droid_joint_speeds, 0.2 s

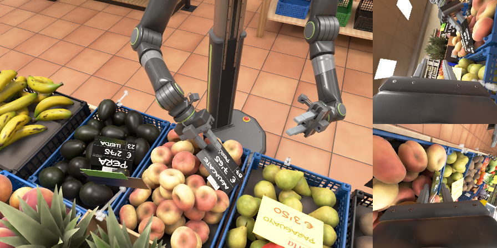R joints -1 32 93 63 -59 26, 496 -337 198, 53 44 -73, 35 67 66, 30. L joints 30 -9 31 111 -75 -37, 546 -97 257, 22 -94 27, 4 -26 -96, 40. Torso joints 888. Camera 941 -562 880, -63 20 -75, 33 94 -2

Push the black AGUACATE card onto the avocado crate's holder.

[-0.04, 0.02, -0.07, 0.46, 0.21, -0.31, 0.88, 0.00, 0.00, 0.00, 0.00, 0.00, 0.00, 0.64, 0.000]
